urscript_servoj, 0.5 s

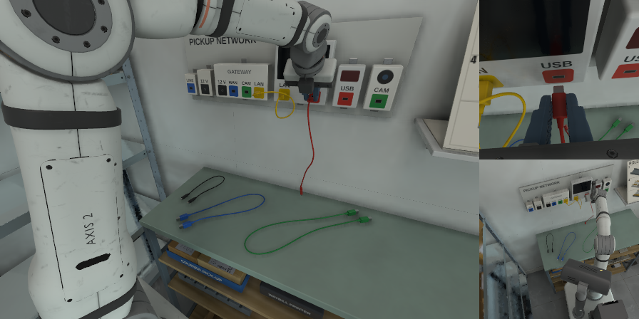R joints 14 7 91 -158 -42 -32, 656 -92 401, 70 8 -71, 12 -99 0, 15. Torso joints 469. Base. Camera 44 -264 549, 72 50 -49, 55 -83 -4
servoj([0.2445, 0.1144, 1.5897, -2.7635, -0.7317, -0.5537])
rq_move(221)
set_torso([0.469])
set_base([0.000, 0.000, 0.0000])

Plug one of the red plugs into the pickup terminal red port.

servoj([0.2341, 0.1602, 1.5299, -2.7793, -0.7477, -0.5356])
rq_move(255)
